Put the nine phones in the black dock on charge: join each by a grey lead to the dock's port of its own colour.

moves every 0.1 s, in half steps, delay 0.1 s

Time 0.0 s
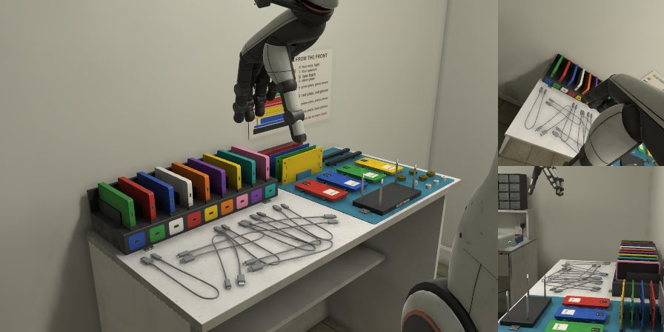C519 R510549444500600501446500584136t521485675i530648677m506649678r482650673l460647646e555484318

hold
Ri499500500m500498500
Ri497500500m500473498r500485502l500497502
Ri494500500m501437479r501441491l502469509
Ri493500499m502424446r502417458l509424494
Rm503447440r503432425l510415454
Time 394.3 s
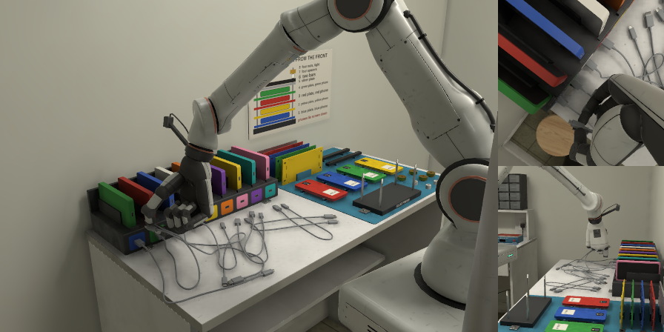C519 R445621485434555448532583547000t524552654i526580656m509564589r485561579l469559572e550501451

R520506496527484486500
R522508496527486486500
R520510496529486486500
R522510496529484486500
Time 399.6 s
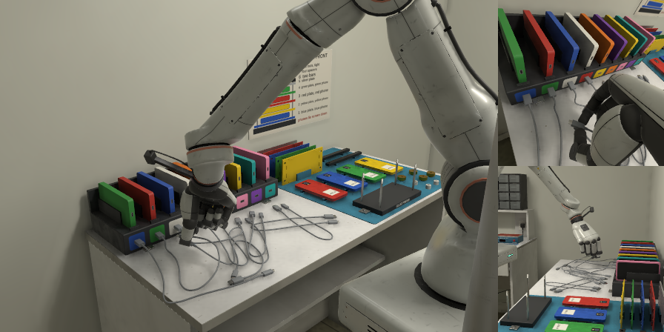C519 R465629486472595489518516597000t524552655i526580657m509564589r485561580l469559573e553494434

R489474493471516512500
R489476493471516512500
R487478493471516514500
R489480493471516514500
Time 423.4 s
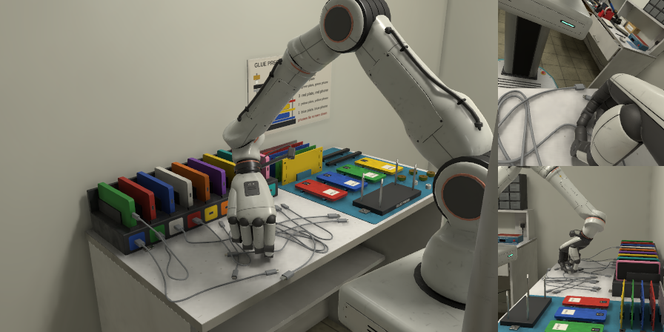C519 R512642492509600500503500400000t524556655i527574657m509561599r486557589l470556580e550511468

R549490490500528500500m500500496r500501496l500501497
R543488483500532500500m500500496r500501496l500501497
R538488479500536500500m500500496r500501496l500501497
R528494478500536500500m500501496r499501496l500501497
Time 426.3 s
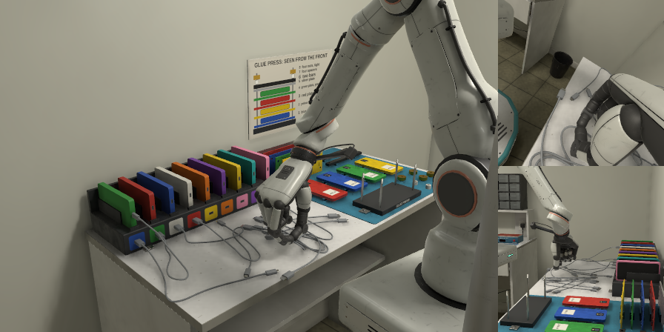C519 R525636492506600492423500436000t524556655i527574657m509564589r486561579l469559572e573496461

R509524487
R504508494
hold
hold
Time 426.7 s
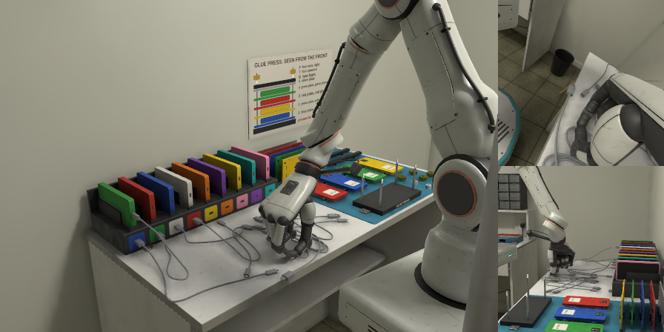C519 R527643489506600493423500437000t524556655i527574657m509564589r486561579l469559572e572497463

hold
hold
hold
hold
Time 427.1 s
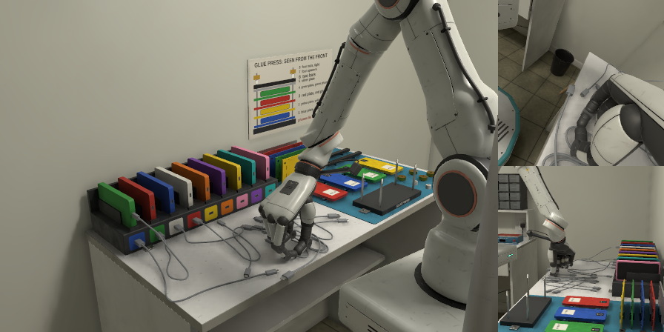C519 R526643489506600493423500437000t524556655i527574657m509564589r486561579l469559572e572497463

hold
hold
hold
hold
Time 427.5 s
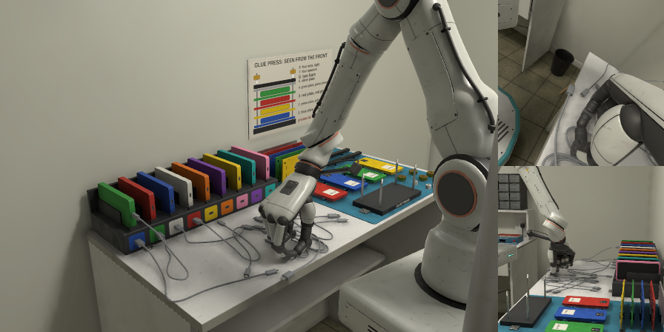C519 R526643489506600493423500437000t524556655i527574657m509564589r486561579l469559572e572497463

hold
hold
hold
Ri502490494
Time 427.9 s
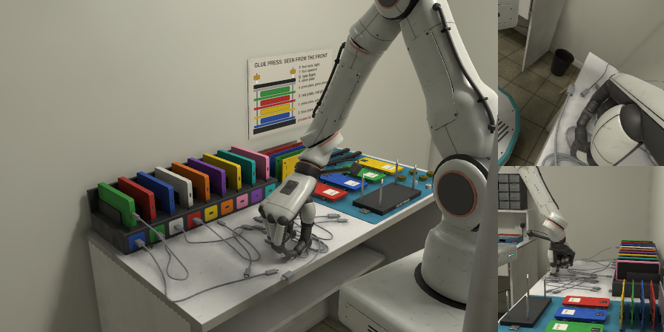C519 R526643489506600493423500437000t524556655i527574657m509564589r486561579l469559572e572497463

Rt500502499i500499499m500500503r500499502l501499502
Rt498485505i497517505m500498509r500499506l501498504
Rt497473507i495529506m500496512r500495510l501497510
Rt497473507i496529506m499499511r500497511l501498506
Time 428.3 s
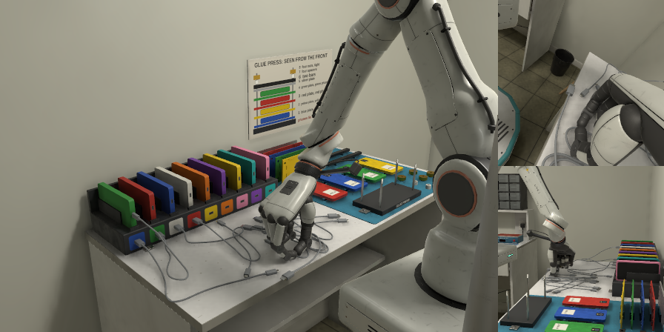C519 R526643489506600493423500437000t524554656i526577658m509563593r486560582l469558574e572497463

Rt498476505i496524504m499500507r500499507l500499503
Rt498482504i497517503m500501504r500500503l500500503
Rt499484503i498514502r500500502
R502510498t499488502i498510503m500500501
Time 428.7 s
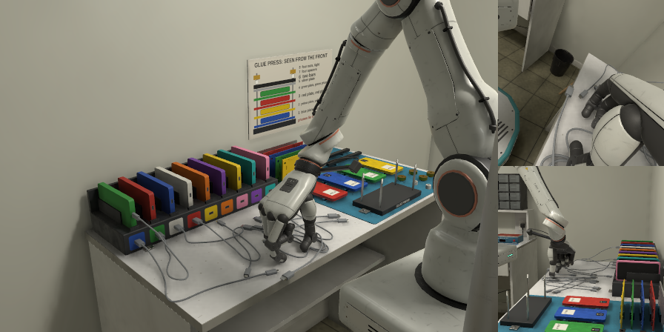C519 R526641489506600493423500436032t521530660i522605662m509562604r486557592l469556581e573496462

Rl501500502
R502510498t497492502
R502508498t498494502i499504502
R502504498t499496501i499503502
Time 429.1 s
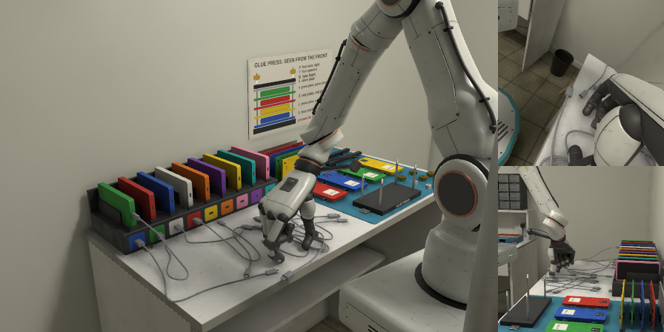C519 R526641489506600493423500436040t520525661i521609663m509562605r486557594l470556585e573496462

R502492498
R502480498498502500500t500499500i500501502
R502478500500514500500t502504500i501496500
R500482502502530500500t502506500i501494498
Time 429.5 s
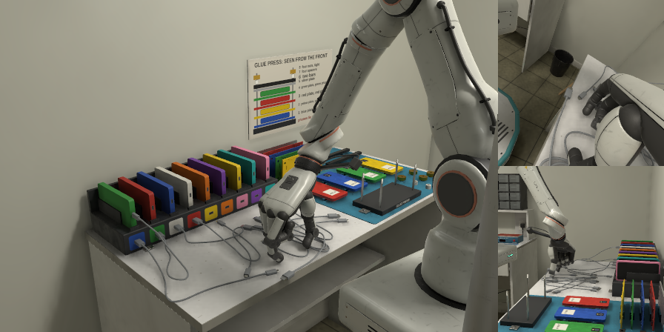C519 R526639489506600493422500437044t519521662i521612665m509562605r486557594l470556585e574495461

R498484504500540498500i501495498
R495484508500546498500i500497499
R493484509502548498500
R491482511502548500500
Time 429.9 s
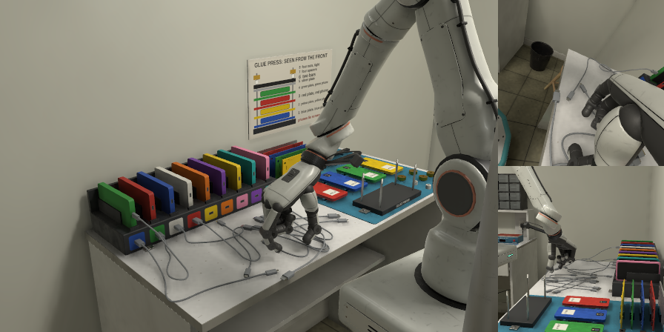C519 R525636490505599491408501461035t521527662i522606663m509562605r486557594l470556585e578492455

R489482515502550500500
R486484519502548500500
R484486521500548500500
R482488523500548500500
